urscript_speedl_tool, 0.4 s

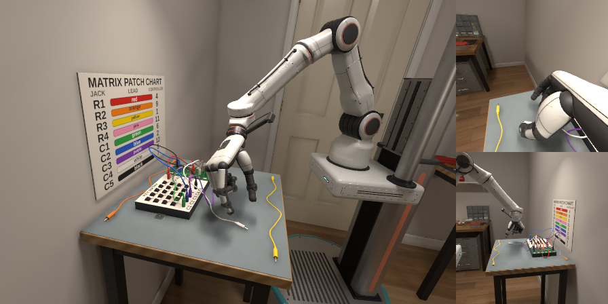R 65 323 496, 36 87 -35, -71 1 -71, 47, tips 22 19 177, 21 113 178, 9 62 106, -14 57 94, -30 56 85. Base. Camera 413, 3 34 94, 100 -9 0

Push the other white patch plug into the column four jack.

speedl(in_tool([-0.041, -0.007, 0.072, 0.05, 0.00, -0.08]), a=5)
rq_move(168)
set_thumb([0.000, 0.000, 0.000])
set_index([0.000, 0.000, 0.000])
set_middle([0.000, 0.000, 0.000])
set_ring([0.000, 0.000, 0.000])
set_little([0.000, 0.000, 0.000])
set_base([0.000, 0.000, 0.000])
